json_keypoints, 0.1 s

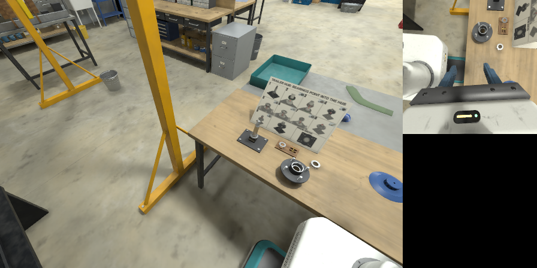R 324 66 340, -8 46 -89, 99 17 0, 64. Base. Camera -226 393 793, 50 43 -75, 64 -77 -1
{"arm": {"points": [334.3, 10.6, 446.0, 282.9, 58.4, 339.9, 366.0, 72.6, 339.6]}, "base": [0.0, 0.0, 0.000]}

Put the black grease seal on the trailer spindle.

{"arm": {"points": [335.4, 12.0, 445.8, 284.2, 59.9, 339.7, 367.2, 74.0, 339.5]}, "base": [7.9, 2.3, 0.042]}
